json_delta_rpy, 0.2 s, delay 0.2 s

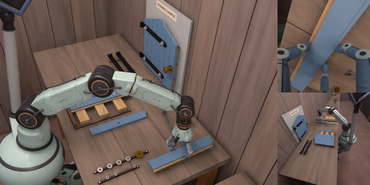R 519 -372 43, 0 -7 -100, -1 100 -7, 56, tips 0 -40 146, 28 19 145, -27 19 145. Base. Camera -30 -998 1070, 35 68 -65, 89 -45 2

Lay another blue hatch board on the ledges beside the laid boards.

{"arm": {"position": {"x": -30.6, "y": 34.0, "z": 7.7}, "grip": 0.29}}
